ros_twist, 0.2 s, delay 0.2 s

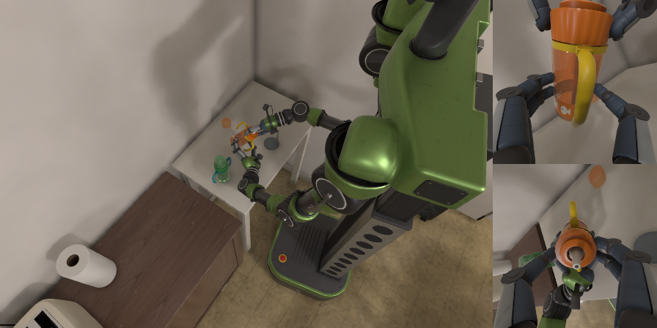R 459 -155 981, 65 13 -75, -44 -73 -52, 52, tips 0 -34 145, 12 36 147, -12 34 146. L 506 -139 914, 68 -67 30, -47 -70 -53, 55, tips 0 35 145, 12 -37 146, -12 -37 147. Camera 158 570 2048, 21 -46 -86, -92 -39 -2

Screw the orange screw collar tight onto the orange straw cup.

right_twist: {linear: {x: -0.005, y: 0.000, z: 0.002}, angular: {x: 0.00, y: 0.00, z: 0.00}}
right_gripper: {position: 0.054}
right_thumb: {thumb_x: 0.000, thumb_y: -0.035, thumb_z: 0.003}
right_index: {index_x: 0.000, index_y: 0.032, index_z: 0.003}
right_middle: {middle_x: 0.000, middle_y: 0.033, middle_z: 0.001}
left_twist: {linear: {x: 0.000, y: 0.000, z: 0.000}, angular: {x: 0.00, y: 0.00, z: 0.00}}
left_gripper: {position: 0.040}
left_thumb: {thumb_x: 0.000, thumb_y: 0.000, thumb_z: 0.000}
left_index: {index_x: 0.000, index_y: 0.000, index_z: 0.000}
left_middle: {middle_x: 0.000, middle_y: 0.000, middle_z: 0.000}
